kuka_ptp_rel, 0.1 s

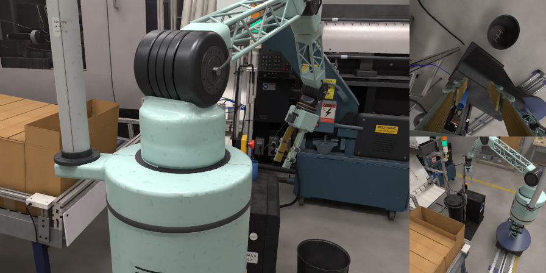R joints 23 70 72 18 53 27, 863 -264 710, -12 32 -94, -89 -46 -4, 66. Torso joints 167. Base. Camera -623 -155 1268, 94 16 -30, 17 -98 2

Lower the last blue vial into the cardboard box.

PTP_REL {A1 -0.46, A2 -1.30, A3 1.15, A4 1.46, A5 0.41, A6 2.71}
